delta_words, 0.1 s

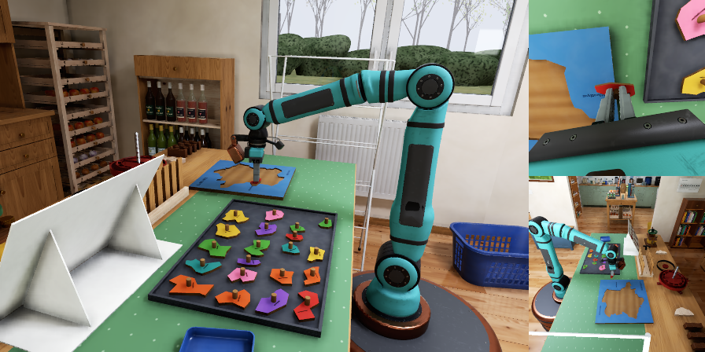R -14 443 1229, 0 100 -1, -7 -1 -100, 10. Camera 527, 1 33 94, 100 -4 0

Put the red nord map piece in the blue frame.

R left 37 down 1 away 55 cw 2 close 10
